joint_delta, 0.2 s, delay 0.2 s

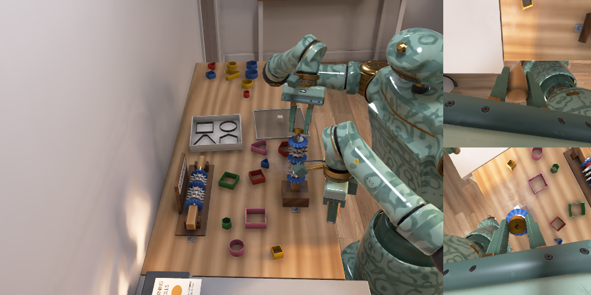R joints 105 28 -49 120 -133 132 -14, 446 -59 270, 23 36 -90, 84 -54 0, 29. L joints 118 48 -77 117 157 -133 -88, 456 198 203, 0 -1 -100, -49 -87 1, 27. Torso joints 178. Base. Camera 818 816 937, -13 -78 -61, -97 22 -6

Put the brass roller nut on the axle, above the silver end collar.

R598456389390533571435471 L500500500500500500500473 B500500500
